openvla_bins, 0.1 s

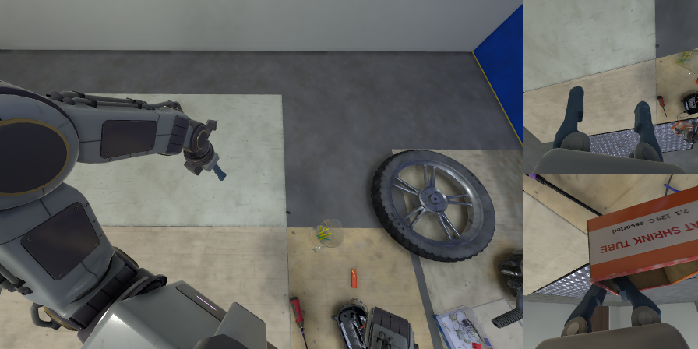R 210 719 661, -33 69 65, 88 48 -5, 0. L -149 -17 568, 0 36 93, 86 47 -18, 72. Base. Camera 1026, 0 -36 -93

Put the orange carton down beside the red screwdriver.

127 136 141 124 129 125 2 128 128 128 128 128 128 255 128 128 128
